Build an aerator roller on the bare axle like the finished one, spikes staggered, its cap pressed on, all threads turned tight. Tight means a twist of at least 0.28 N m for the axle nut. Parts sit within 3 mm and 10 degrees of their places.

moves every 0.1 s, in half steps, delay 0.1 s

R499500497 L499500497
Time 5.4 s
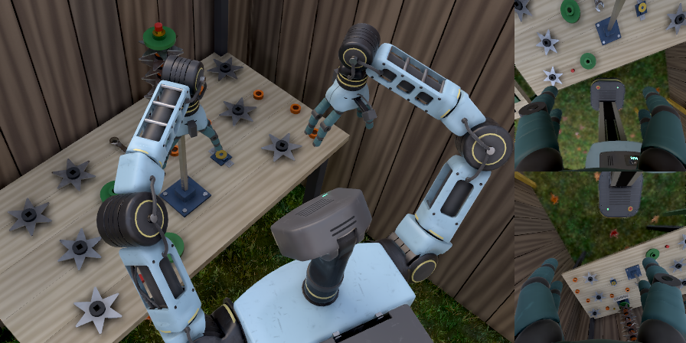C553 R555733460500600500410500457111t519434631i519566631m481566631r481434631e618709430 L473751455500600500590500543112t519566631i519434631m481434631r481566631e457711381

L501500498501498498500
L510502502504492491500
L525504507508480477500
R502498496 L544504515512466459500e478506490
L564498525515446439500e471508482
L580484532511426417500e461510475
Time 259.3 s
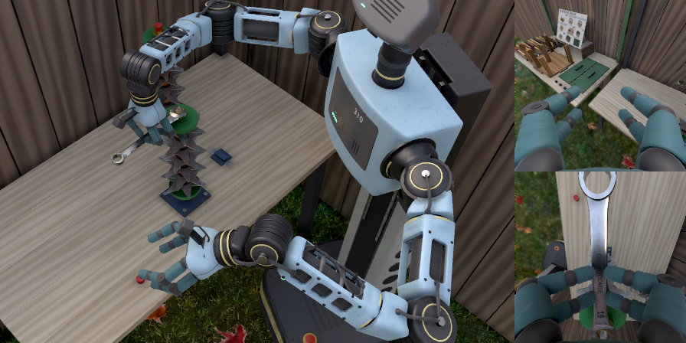C553 R448769478500600500424500565008t519487607i519512607m481513607r481487607e487731542 L466729372414550509510500599054t519535631i519465631m481465631r481535631e580733347

hold
R497498507500508500500
R492498512500518500500
R485498518500528500500e502494505
R481498522500534500500
R479498526500538500500
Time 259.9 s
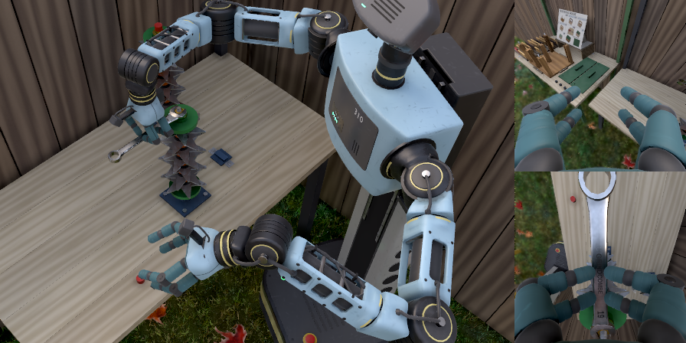C553 R446769480500600500431500572008t519487607i519512607m481513607r481487607e487730543 L466729372414550509510500599054t519535631i519465631m481465631r481535631e580733347

R481498527500538500500
R482498529499538502500
R482498529499538502500
R485498528500536500500
R488498525500532500500
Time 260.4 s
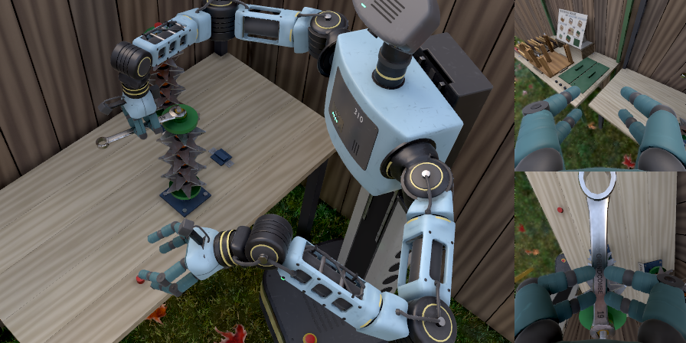C553 R442769485500600500450500587008t519487607i519512607m481512607r481487607e487730545 L466729372414550509510500599054t519535631i519465631m481465631r481535631e580733347

R492498523500528500500
R493498521502524501500
R494498519502524501500
R495498520500522500500
R495498520499522502500
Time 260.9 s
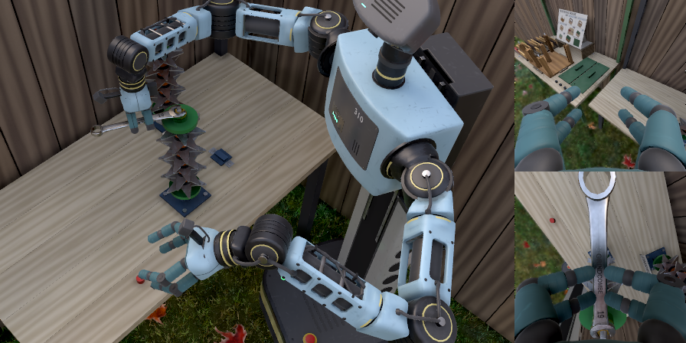C553 R440769490500600500470500595008t519487607i519512607m481513607r481487607e488730547 L466729372414550509510500599054t519535631i519465631m481465631r481535631e580733347

R495498520500522500500
R495498520500522500500
R496498518500520500500t500508494
R498498514
hold
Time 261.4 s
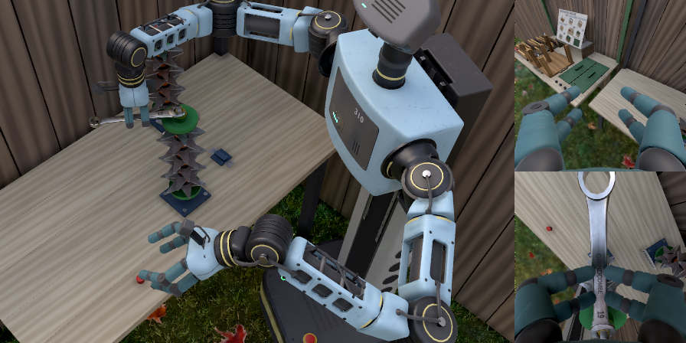C553 R439769493500600500483500599008t519487607i519512607m481513607r481487607e489731549 L466729372414550509510500599054t519535631i519465631m481465631r481535631e580733347

R500498504500504500500
hold
hold
hold
R502498496500494500500
R503498493500490500500
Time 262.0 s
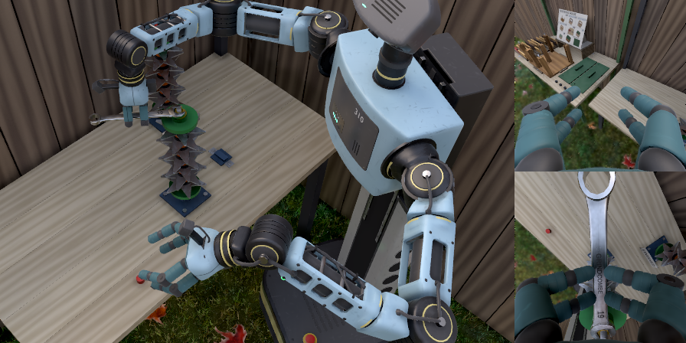C553 R438769494500600500485500599008t519487607i519512607m481513607r481487607e489731549 L466729372414550509510500599054t519535631i519465631m481465631r481535631e580733347

R500498491500490500500
R499498493
hold
hold
R502496501
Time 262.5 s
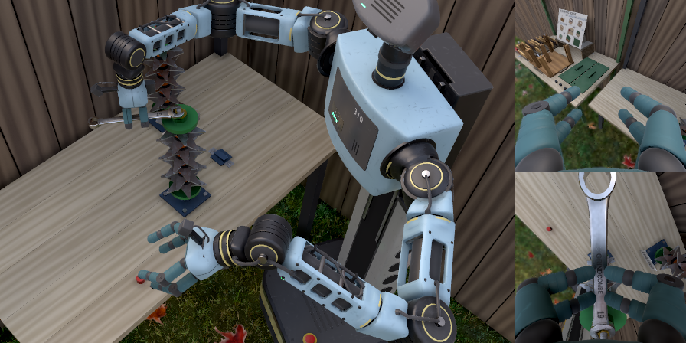C553 R438769492500600500480500598008t519487607i519512607m481512607r481487607e488731548 L466729372414550509510500599054t519535631i519465631m481465631r481535631e580733347

hold
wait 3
R494498495
R483498490
R470496484
R461496480
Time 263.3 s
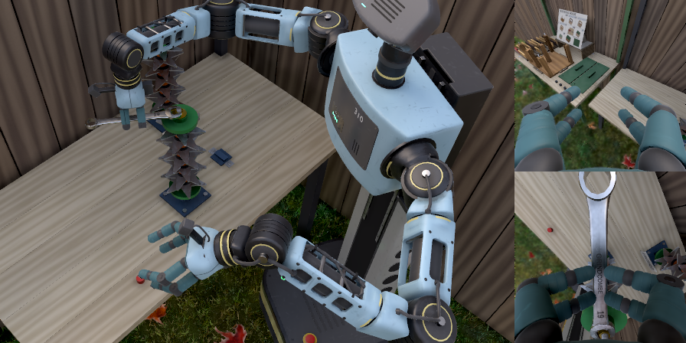C553 R435769491500600500480500598008t519487607i519512607m481512607r481487607e487730545 L466729372414550509510500599054t519535631i519465631m481465631r481535631e580733347

R446492478
R434492481500504500500
R423502505499514502500
R421522532499522502500
R425544563499532502500
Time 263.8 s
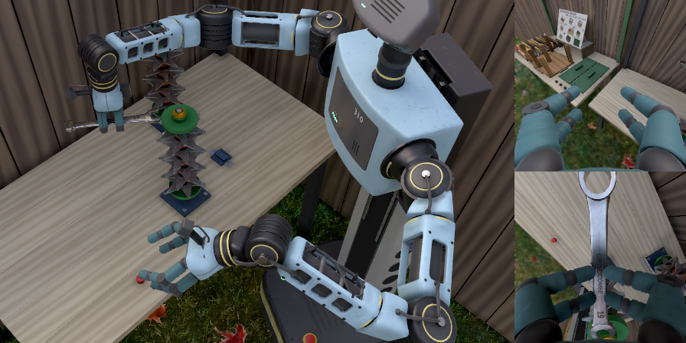C553 R421770489501600500486500599008t519487607i519512607m481512607r481487607e484727531 L466729372414550509510500599054t519535631i519465631m481465631r481535631e580733347

R435562585501538503500
R452578597501544503500
R470590599501546503500
R490598594501548503500
R507604591501548503500e509548557
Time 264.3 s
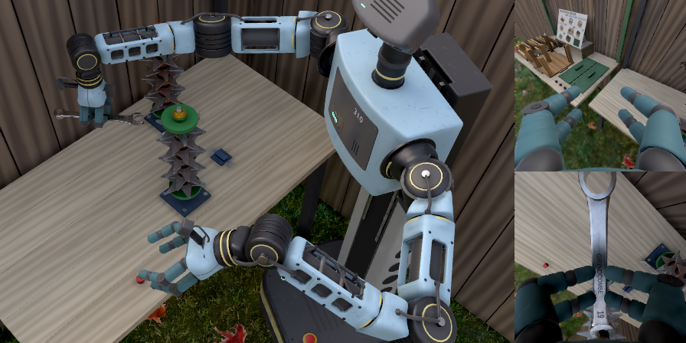C553 R411784505501600500512500599008t519487607i519512607m481512607r481487607e484729528 L466729372414550509510500599054t519535631i519465631m481465631r481535631e581733347

R522608582501546503500e516548571
R535610578500544500500
R542610572500544500500
R545608569500544500500
R544604566500542500500
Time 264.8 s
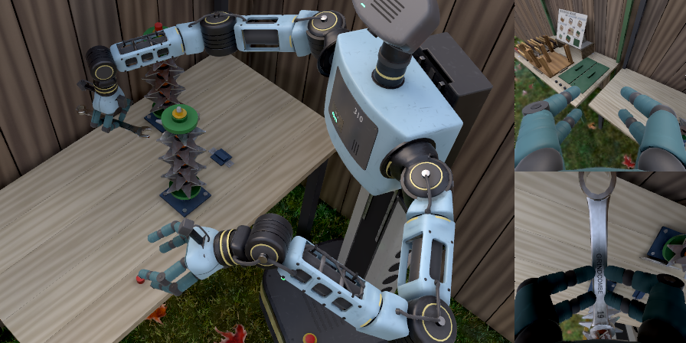C553 R416807521500600500544500590008t519487607i519512607m481512607r481487607e488740542 L466729372414550509510500599054t519535631i519465631m481465631r481535631e581733347

R542596561500540500500
R535576549500532500500
R526554534500522500500
R516528518499512502500
Rt500508493i500489491r500513490
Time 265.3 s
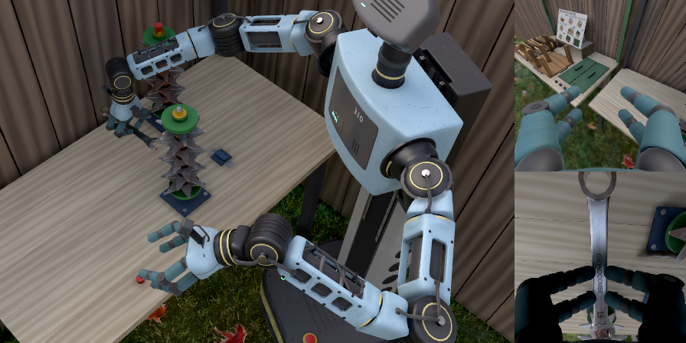C553 R423824532501600500564500577008t519487607i519512607m481513607r481487607e494748551 L466729373414550509510500599054t519535631i519465631m481465631r481535631e580733347

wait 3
R502498501
hold
R502506501e496504494 L503506499e496510500
R503518499e495518496 L503520499e496524500
R503534499e495536496 L503538499e496542500
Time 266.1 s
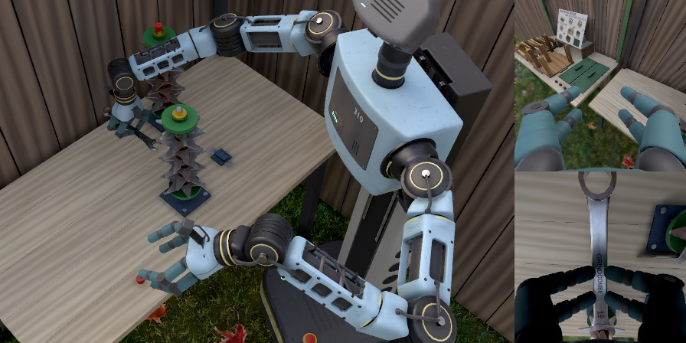C553 R423826532500600500565500576008t519487607i519512607m481513607r481487607e494749552 L466729372414550509510500599054t519535631i519465631m481465631r481535631e580734347

R503550499e497552492 L502554501e497554501
R503560499e497558488 L502564501e500558500
R503556499e498554490 L504558502e500554500
R504552502e497552492 L504552500e500552500
R504546502e498548495 L504546500e497548501
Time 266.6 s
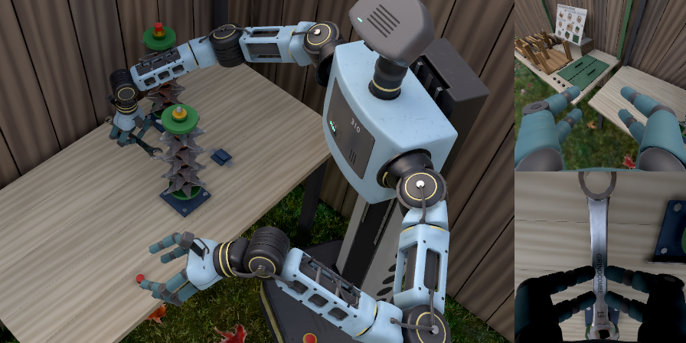C553 R423836532500600500565500576008t519487607i519512607m481513607r481487607e494758551 L466739372414550509510500599054t519535631i519465631m481465631r481535631e581743347

R504542502e497546497 L504544500e496546500
R504544500e497548497 L503546499e496548500
R502544501e497548497 L503546499e496548500
R503548499e498552495 L502548501e496552500
R502548501e496552494 L502550501e496552500
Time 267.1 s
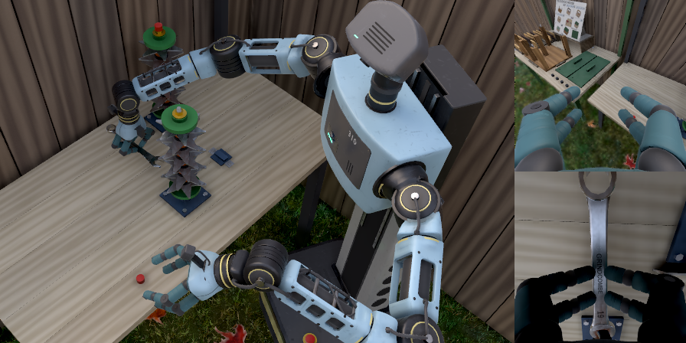C553 R423846532500600500565500576008t519487607i519512607m481513607r481487607e494767551 L466749372414550509510500599054t519535631i519465631m481465631r481535631e581752347

R503546499e497550497 L504548502e496552500
R502536501e499548502 L504538500e493550501
L504522500
hold
R503498499500500500500
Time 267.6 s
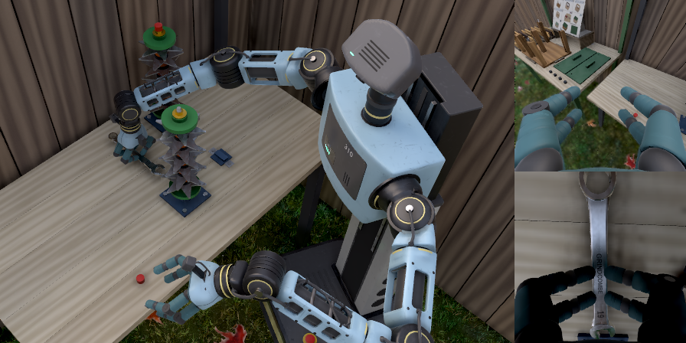C553 R423855532500600500565500576008t519487607i519512607m481513607r481487607e494778552 L466758372414550509510500599054t519535631i519465631m481465631r481535631e580763347

hold
hold
hold
R503506499
R503514497
R503520497
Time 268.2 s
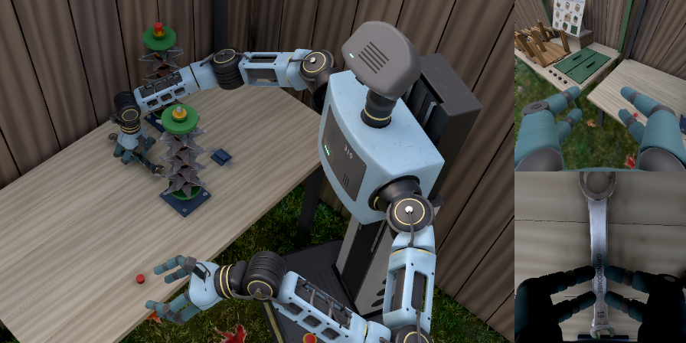C553 R423856532500600500565500576008t519487607i519512607m481513607r481487607e494778551 L466759372414550509510500599054t519535631i519465631m481465631r481535631e580763347

R503520497
R504518500
R504516500t500506495i500491493m500490492r500510493
Rt500502499i500497498m500496498r500503498
R502504501t500499500i500501500m500501500r500499500
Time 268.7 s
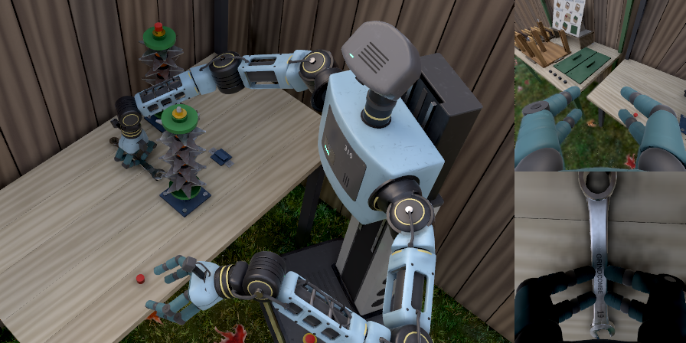C553 R423860532500600500565500576008t519487607i519512607m481513607r481487607e494780549 L466759372414550509510500599054t519535631i519465631m481465631r481535631e580763347

Rt500497500i500503500m500503500r500497500
Rt500494500i500506500m500506500r500494500
Rt500491501i500510501m500510501r500491501
Rt500493502i500510503m500507502r500493502
Ri500506502
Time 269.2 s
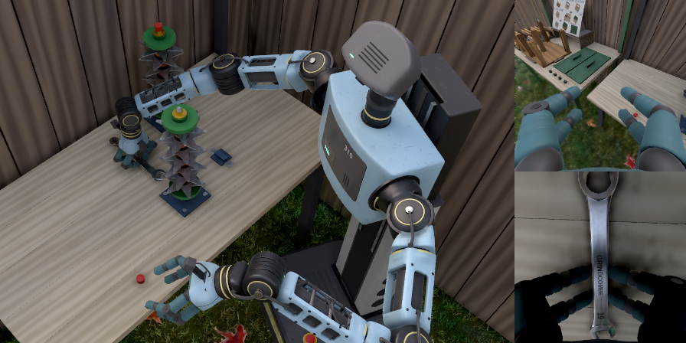C553 R423860532500600500565500576025t519479608i519520608m481520608r481480608e494780549 L466759372414550509510500599054t519535631i519465631m481465631r481535631e580763347

R503496499t500499501i500502501
R503488499 L502498501
R503474499
R502454501
R502438501
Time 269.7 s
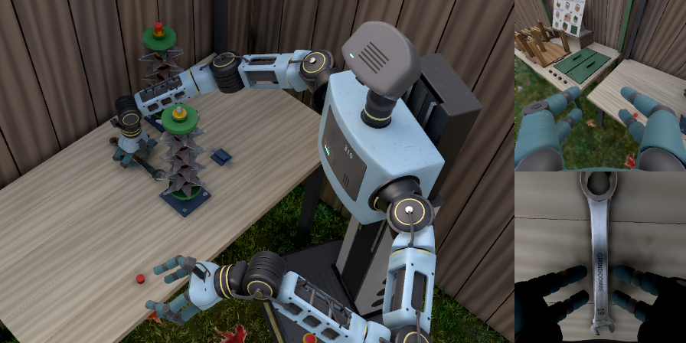C553 R423857531500600500565500576028t519478609i519522609m481522609r481478609e494779551 L466759372414550509510500599054t519535631i519465631m481465631r481535631e580763347

R504438502
R504450500
R502468501
R502484501
hold
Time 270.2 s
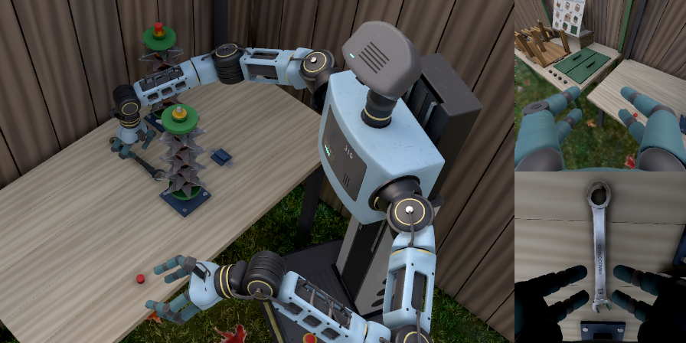C553 R423848532500600500565500576028t519478609i519522609m481522609r481478609e495776554 L466759372414550509510500599054t519535631i519465631m481465631r481535631e580763347

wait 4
R503498499
hold
hold
R503484499500496500500 L499510506500502500500t500495500i500505500m500505500r500495500
R505466498500488500500 L495522515500504500500
R506434496500478500500 L490548533500508500500t500495500i500505500m500505500r500495500
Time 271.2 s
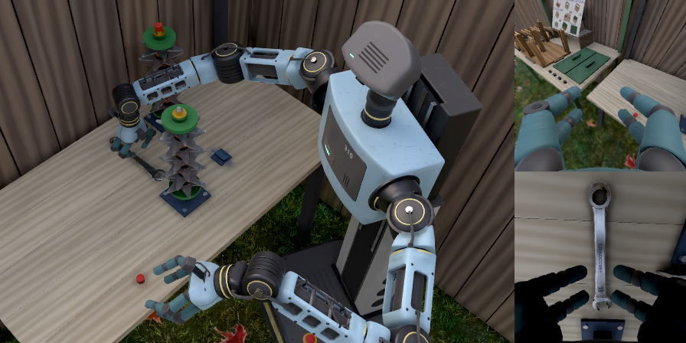C553 R423846531500600500563500578028t519478609i519522609m481522609r481478609e495775555 L465760373414550510511500599048t519532631i519468631m481468631r481533631e580763347

R509404495500468500500 L483568547500512500500t500495500i500505500m500505500r500495500
R512382497500460500500e502452529 L477588560500516500500t500495500i500505500m500505500r500495500
R514370498500456500500e501448527 L474598567500520500500i500505499m500505499r500494499
R515364496500454500500e500452520 L472604571500520500500t500489498i500516496m500517496r500483496
R515362496501454498500 L471606573500520500500t500496499i500506499m500506499r500493499
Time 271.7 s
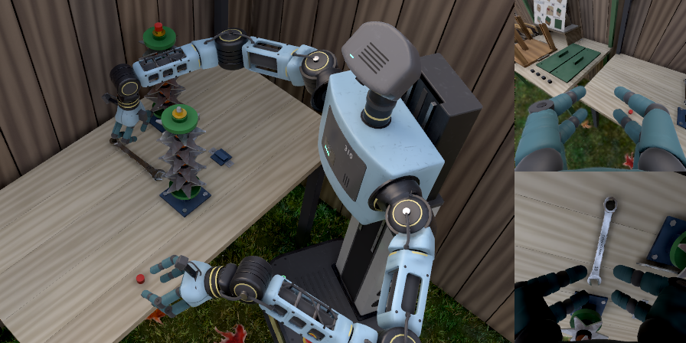C553 R425823531499600500540500592028t519478609i519522609m481522609r481478609e496766561 L460777385416550519522500598033t519525631i519476630m481476630r481524630e576771349

R516364494499454497500 L471606573500520500500t500502500i500498501m500498501r500502501
R515372496499458497500 L472606571499520502500t500505501
R512396497499466497500 L471606573499520502500e464544530
R510426498501474498500 L471606573500520500500e461542533
R508458497 L471606573500520500500e459540536
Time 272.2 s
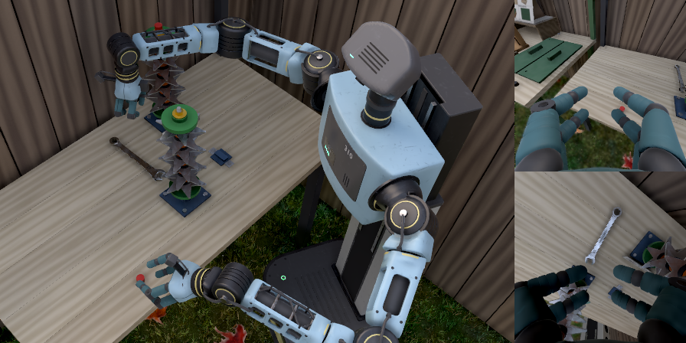C553 R427801530500600500515500599028t519478609i519522609m481522609r481478609e496760563 L454797399419550530535500594035t519525631i519475631m481475631r481525631e571778353

L472606571500520500500
R503492499500498500500 L472606571500520500500
L472604571500520500500
L472604571500518500500
L471602568500518500500
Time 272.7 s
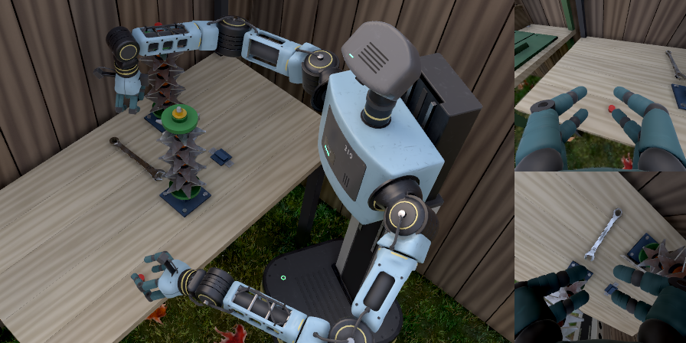C553 R428797530500600500510500599028t519478609i519522609m481522609r481478609e495758562 L448819414424550542548500588035t519526631i519474631m481474631r481525631e562787362

L472598562500516500500
L473590554499512502500
L478572538500508500500
L485552524500504500500
L491528511
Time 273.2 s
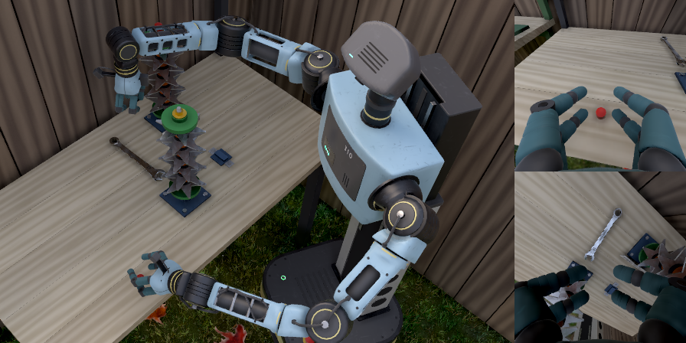C553 R427797530500600500510500599028t519478609i519522609m481522609r481478609e495758562 L442839426429550549557500582035t519526631i519474631m481474631r481526631e552795376

hold
L500504500
hold
hold
hold
L498508504
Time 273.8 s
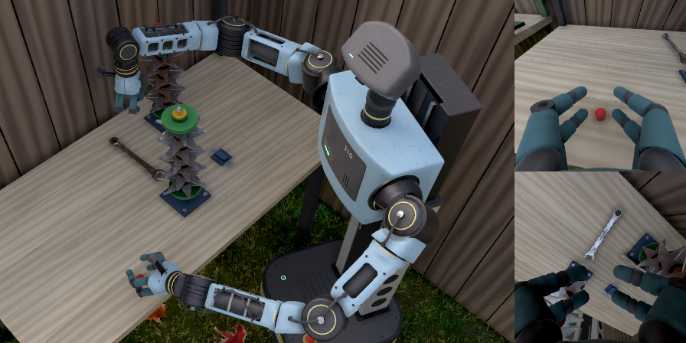C553 R428797530500600500510500599028t519478609i519522609m481522609r481478609e495758562 L441841427429550549557500582035t519526631i519474631m481474631r481526631e552795378

L492520507
L488534512
L486544511
L491542509
L498534505
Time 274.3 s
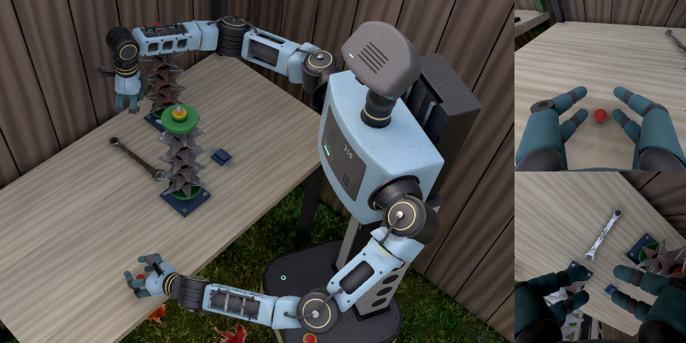C553 R427797530500600500510500599028t519478609i519522609m481522609r481478609e495758562 L438847429429550549557500582035t519526631i519474631m481474631r481526631e550797383

L502522501
L503510499
hold
Lt500495500i500505500m500505500r500495500
L503498499
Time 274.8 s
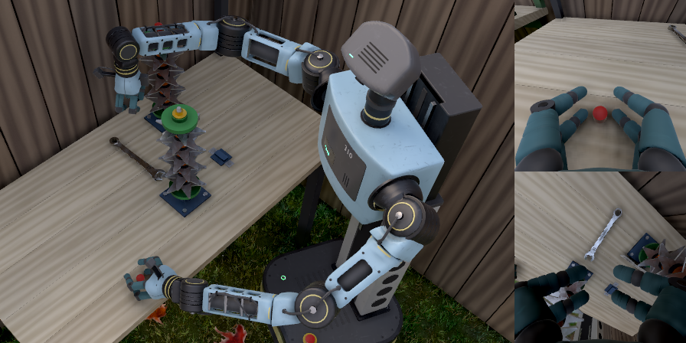C553 R428797530500600500510500599028t519478609i519522609m481522609r481478609e495758562 L438851429429550549557500582035t519526631i519474631m481474631r481525631e549799387

Li500505500m500505500r500495500
Lt500496500i500505500m500505500r500495500
Lt500496500i500505500m500505500r500495500
Lt500495498i500509497m500509497r500491497
Lt500498500i500502500m500502500r500498500
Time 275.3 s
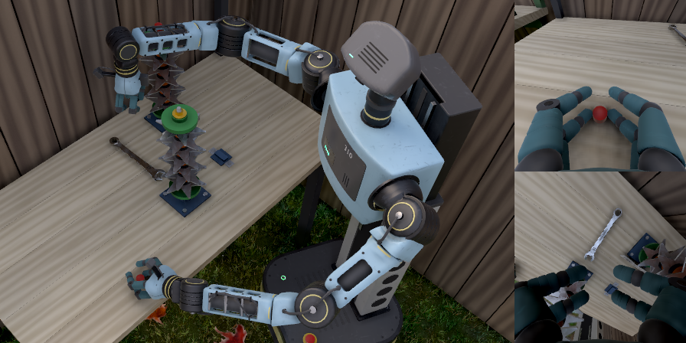C553 R428797530500600500510500599028t519478609i519522609m481522609r481478609e495758562 L438851429429550549557500582020t519518631i519482631m481482631r481518631e549799387

Lt500494498i500510497m500511496r500489496
Lt500489496i500517493m500520492r500480491
Lt500487494i500520490m500524489r500476488
Lt500505503i500493503m500500501r500501501
Lt500508504i500487505
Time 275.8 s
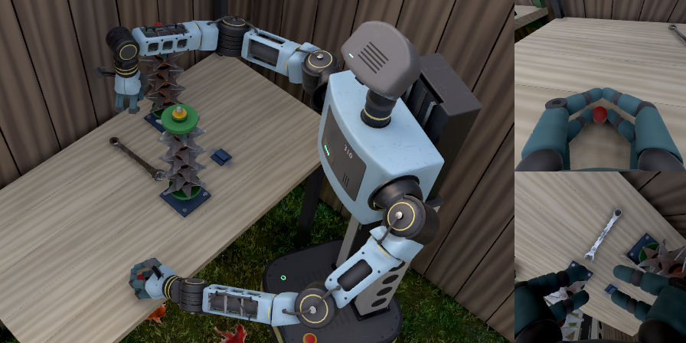C553 R428797530500600500510500599028t519478609i519522609m481522609r481478609e495758562 L438851429429550549557500582000t519508627i519496626m481483631r481516630e549799387

hold
hold
Lm500502499
hold
L503498497m500502499r500498499
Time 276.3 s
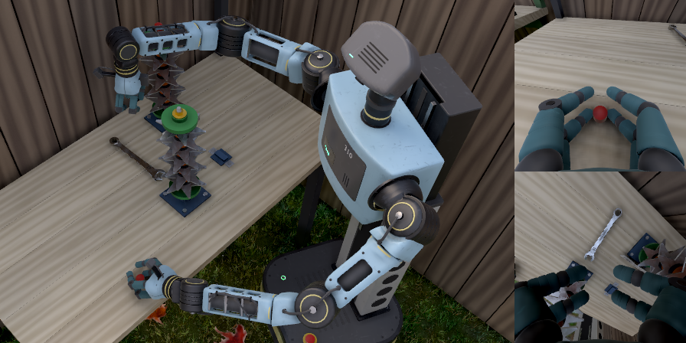C553 R428797530500600500510500599028t519478609i519522609m481522609r481478609e495758562 L438851429429550549557500582016t519516631i519484631m481482632r481518632e549799387

Lm500502499
Lr500497499
Lm500503499
hold
Lr500497499
hold
L503490499
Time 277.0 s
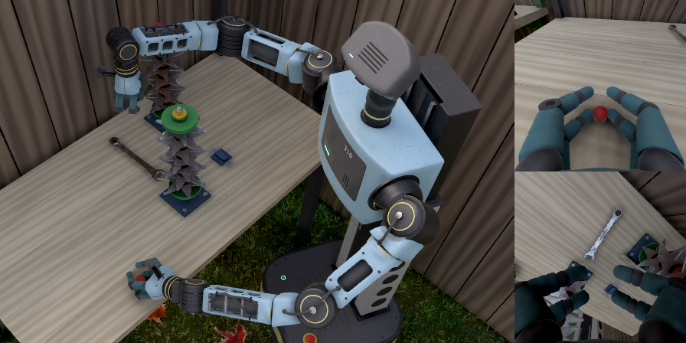C553 R428797530500600500510500599028t519478609i519522609m481522609r481478609e495758562 L438851429429550549557500582017t519516631i519484631m481482631r481518631e549799387

L503476499r500496499e497486483
L504450502m500504499e497474468
L507426508500502500500e497464454
L514406517500504500500e498458451
L521394531500506500500e499456453
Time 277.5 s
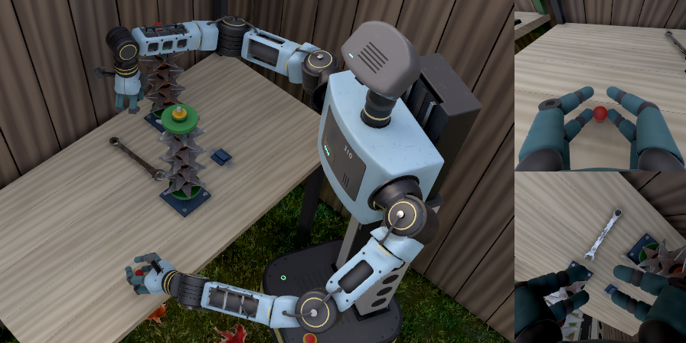C553 R428797530500600500510500599028t519478609i519522609m481522609r481478609e495758562 L438843429429550549557500582017t519516631i519484631m481483631r481517631e549796382

L526384545500508500500r500496499
L532380556500510500500
L534376564502510501500
L536374569502512501500m500505499
L536374569502512501500r500495499e482462492
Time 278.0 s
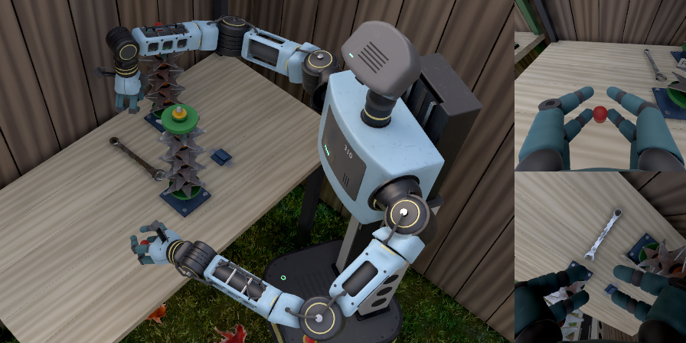C553 R428797530500600500510500599028t519478609i519522609m481522609r481478609e495758562 L443819440432550553561500579017t519516631i519484631m481483631r481517631e549788374

L537374572500512500500e476456495
L539376573500512500500
L540380576500514500500
L541382578502514501500
L542384581500514500500
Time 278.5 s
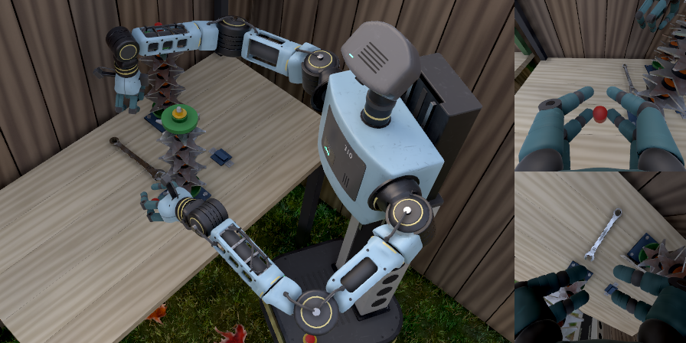C553 R428797530500600500510500599028t519478609i519522609m481522609r481478609e495758562 L451794455436550558568500573017t519516631i519484631m481483631r481517631e544779373

L545386584500514500500r500495498
L546390587500516500500e460450535
L547394590502516501500e460446539
L549398590502516501500m500506498
L550402593502516501500
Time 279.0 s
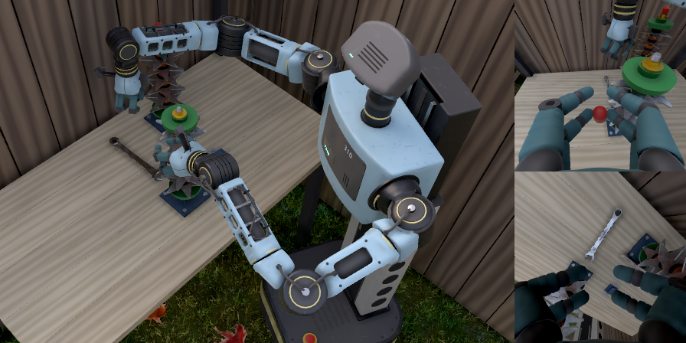C553 R428797530500600500510500599028t519478609i519522609m481522609r481478609e495758562 L459771473443550565575500566017t519516631i519484631m481483631r481517631e536770379

L551406591500516500500
L543418579500514500500
L534438560500510500500r500494498
L523460537
L513478519
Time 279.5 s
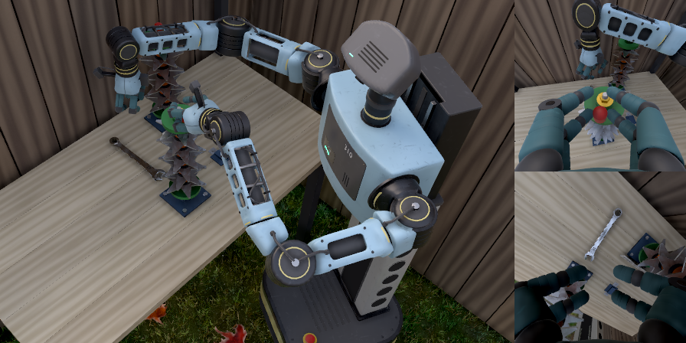C553 R428797530500600500510500599028t519478609i519522609m481522609r481478609e495758562 L468754490449551570581500559017t519516631i519484631m481483631r481517631e529759390

Lm500506498
hold
hold
L498500505
L492502514
L482506529
